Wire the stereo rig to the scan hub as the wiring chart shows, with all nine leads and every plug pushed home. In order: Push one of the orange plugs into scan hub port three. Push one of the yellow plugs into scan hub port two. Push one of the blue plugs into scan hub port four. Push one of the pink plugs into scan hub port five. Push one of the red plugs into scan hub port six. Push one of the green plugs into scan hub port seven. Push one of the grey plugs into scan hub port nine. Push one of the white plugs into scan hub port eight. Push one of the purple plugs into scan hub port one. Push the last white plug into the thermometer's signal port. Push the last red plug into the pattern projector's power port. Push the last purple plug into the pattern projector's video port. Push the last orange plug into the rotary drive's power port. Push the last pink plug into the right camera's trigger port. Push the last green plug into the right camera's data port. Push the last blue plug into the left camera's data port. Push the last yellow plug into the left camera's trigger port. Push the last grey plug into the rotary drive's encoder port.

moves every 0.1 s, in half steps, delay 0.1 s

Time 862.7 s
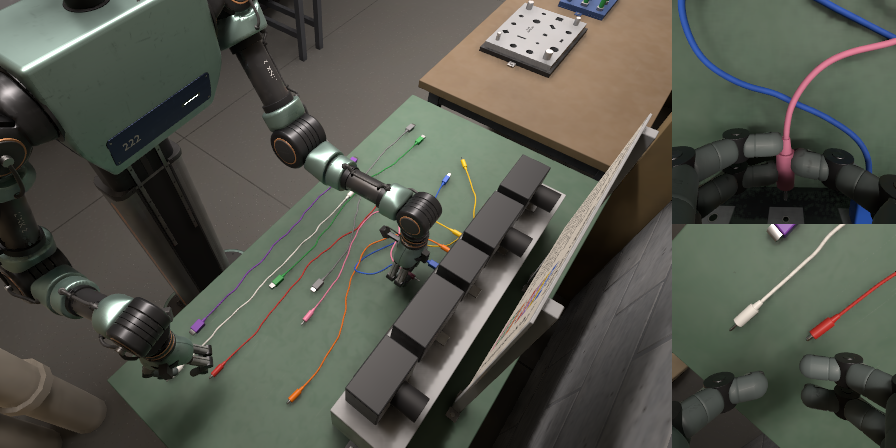C555 R421714314500600500597500524021t500480630i512518630m488519631e354676351 L539729375500600496567503574005t500513628i512492630m488490630e476666427

hold
hold
L501498502
L501498502
L501498502
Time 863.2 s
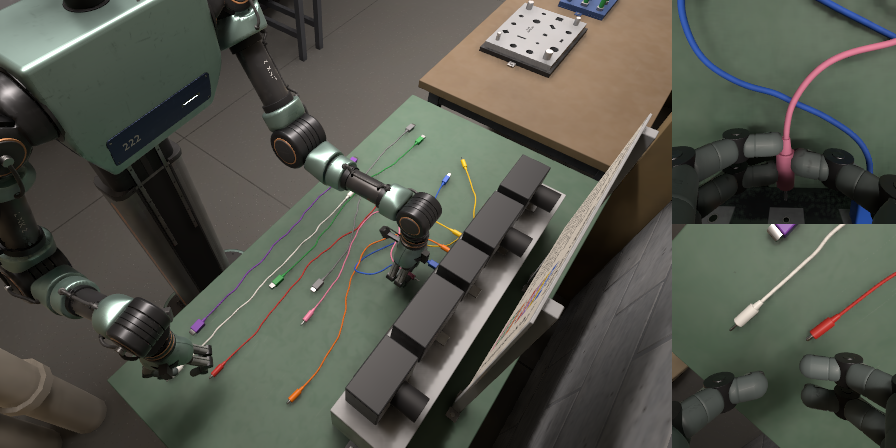C555 R421714314500600500597500524021t500480630i512518630m488519631e354676351 L539729375500600496567503574005t500513628i512492630m488490630e476666427

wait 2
L506498498
L513496494
L513496491
L511498491
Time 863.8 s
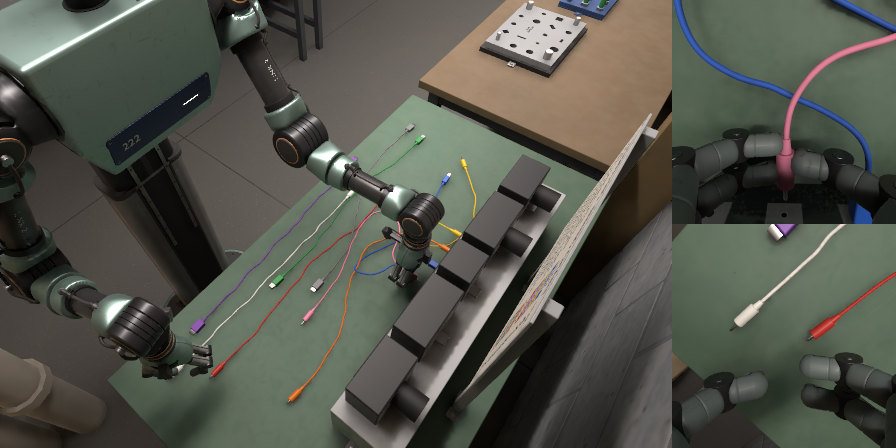C555 R421714314500600500597500524021t500480630i512518630m488519631e354676351 L541729374500600496567503574005t500513628i512492630m488490630e478665426

L511496491
L511496491
L512498492
L513496491499500498500
